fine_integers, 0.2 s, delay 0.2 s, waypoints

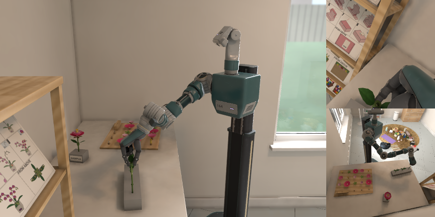R 722 -9 186, 10 17 -98, 84 -54 0, 1, tips 15 35 124, 16 56 125, 7 45 63, -10 43 56, -22 41 51. Base. Camera 1376 856 727, -67 -69 -28, -72 69 0
72161,-853,18579,-26647,-14464,-2602,81,1501,3481,12411,1595,5648,12548,684,4477,6305,-1043,4328,5564,-2210,4148,5094,0,0,0

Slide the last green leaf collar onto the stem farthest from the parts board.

72232,-878,17432,-26667,-14476,-2706,36,1762,4572,12110,1797,4548,12147,681,4482,6300,-1065,4360,5540,-2130,4080,5261,9,-6,9
